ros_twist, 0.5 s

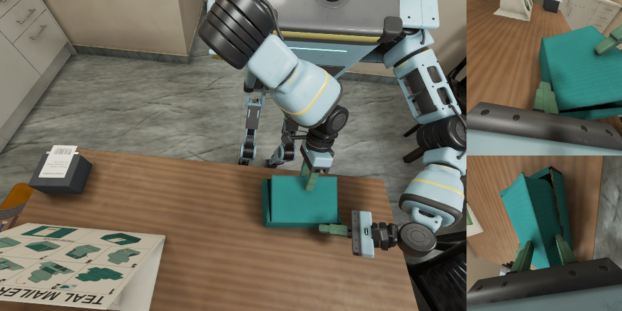R 456 13 912, 46 0 -89, -89 -1 -46, 45. L 583 66 859, -18 -85 -50, -98 21 0, 0. Base. Camera 705 -225 1497, -48 2 -87, -3 100 4

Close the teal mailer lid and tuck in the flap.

right_twist: {linear: {x: -0.002, y: 0.001, z: -0.012}, angular: {x: 0.00, y: -0.07, z: 0.01}}
right_gripper: {position: 0.043}
left_twist: {linear: {x: 0.000, y: 0.000, z: 0.000}, angular: {x: 0.00, y: 0.00, z: 0.00}}
left_gripper: {position: 0.000}
cmd_vel: {linear: {x: 0.000, y: 0.000}, angular: {z: 0.000}}
